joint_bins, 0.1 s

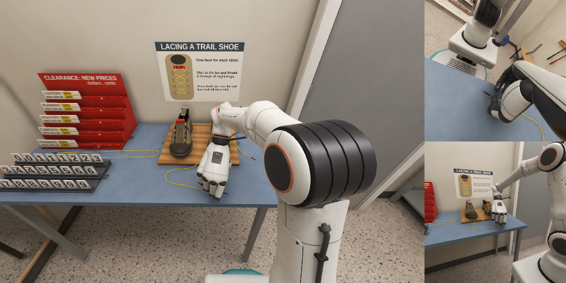R joints -14 15 102 -23 117 165, 426 136 15, 1 1 -100, -97 24 -1, 4, tips 25 48 155, 25 85 157, 9 62 105, -14 57 94, -30 56 85. Torso joints 309. Base. Camera 27 159 587, 78 1 -63, 2 -100 0

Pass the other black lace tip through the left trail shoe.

128 128 128 128 128 128 6 128 128 128 128 128 128 128 128 128 128 128 128 128 128 128 128 128 128 128
